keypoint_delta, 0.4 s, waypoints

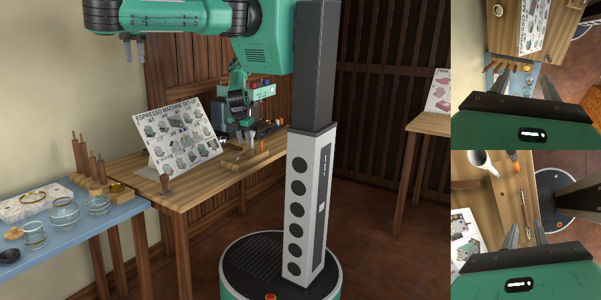R 73 511 1464, 17 97 19, 77 -1 -64, 32. L -348 140 1378, 0 100 1, 78 1 -63, 64. Base. Camera 628, -1 35 94, 100 2 0

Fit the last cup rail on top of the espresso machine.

R513561513497500502497501502 L500500500 B500500500
